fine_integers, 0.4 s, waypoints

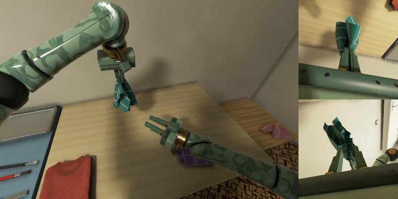R 471 -4 986, 50 87 6, -87 50 2, 28. L 558 110 1132, 24 7 -97, -25 97 1, 2. Base. Head 0 42. Camera 142 0 1404, 74 0 -67, 0 -100 0
47140,-358,98635,-7750,13704,8490,2751,55805,11047,113250,-3612,28643,560,214,0,0,0,8,7322

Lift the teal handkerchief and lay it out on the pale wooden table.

49197,3836,100181,-8682,12428,10101,2751,55816,11055,113241,-3611,28649,554,504,-7,-1,0,8,7331
